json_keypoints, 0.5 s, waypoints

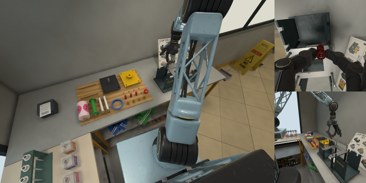R 682 -343 249, 2 0 -100, 100 -8 2, 13, tips 0 -18 175, 30 108 170, 0 18 178, -30 95 176. Base. Head -19 53. Camera 10 179 888, 57 -20 -80, -33 -94 0
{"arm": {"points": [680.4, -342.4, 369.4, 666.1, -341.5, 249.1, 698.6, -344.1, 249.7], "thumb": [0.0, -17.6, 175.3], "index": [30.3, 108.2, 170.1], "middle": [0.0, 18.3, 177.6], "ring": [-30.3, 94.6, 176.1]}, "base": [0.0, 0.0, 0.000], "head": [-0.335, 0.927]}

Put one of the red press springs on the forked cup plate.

{"arm": {"points": [729.5, -514.3, 423.2, 724.0, -516.4, 302.9, 743.9, -514.8, 303.6], "thumb": [0.0, -6.2, 170.4], "index": [30.3, 108.5, 170.3], "middle": [0.0, -2.6, 168.6], "ring": [-30.3, 94.5, 176.2]}}
